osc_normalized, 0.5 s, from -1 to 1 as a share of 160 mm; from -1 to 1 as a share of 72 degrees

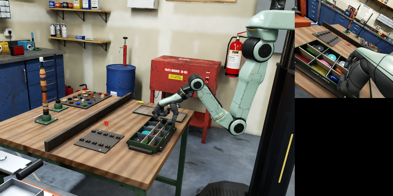R 497 144 60, 6 15 -99, 99 -12 4, 14, tips 22 33 130, 24 79 130, 8 52 85, -13 49 75. Base. Camera 396 1270 562, 16 -93 -32, -98 -19 5

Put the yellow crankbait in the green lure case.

[0.316, -0.573, -0.012, -0.083, -0.002, 0.289, 0.73, 0.000, 0.000, 0.000, 0.000, 0.000, 0.000, 0.000, -0.001, 0.016, 0.000, -0.002, 0.010, 0.000, 0.000, 0.000]
